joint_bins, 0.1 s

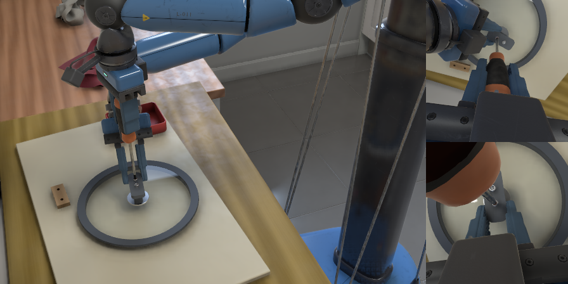R joints 17 8 79 35 -80 -82, 527 -219 65, 29 51 -81, 87 -49 0, 26. L joints -43 51 43 0 -94 -148, 536 -204 216, -1 1 -100, 18 98 0, 29. Torso joints 843. Base. Camera 972 492 801, -54 -57 -62, -72 69 -1

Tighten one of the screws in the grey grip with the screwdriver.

128 128 128 128 128 128 0 128 129 128 127 127 107 53 128 128 128 128
